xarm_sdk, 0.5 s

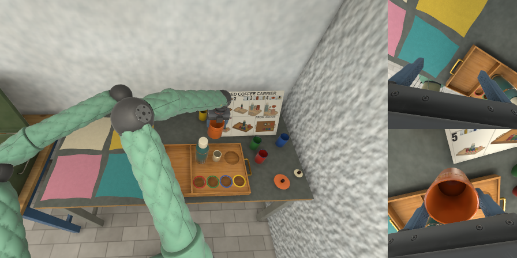R 682 -583 1020, 0 0 -100, -31 -95 0, 85. L 737 -146 1127, 0 0 -100, 0 -100 0, 110. Base. Camera 120 -213 1902, 53 -22 -82, -34 -94 3
right.set_servo_cartesian([682.0, -582.5, 1019.9, -179.7, -0.2, -17.9])
right.set_gripper_position(660)
left.set_servo_cartesian([737.3, -146.0, 1126.8, -179.9, 0.1, 0.0])
left.set_gripper_position(850)
base.move(0.0, 0.0, 0.0)

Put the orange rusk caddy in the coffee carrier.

right.set_servo_cartesian([586.1, -626.3, 1014.6, -179.9, -0.1, -18.0])
right.set_gripper_position(582)
left.set_servo_cartesian([737.2, -145.9, 1126.7, -179.9, 0.1, 0.0])
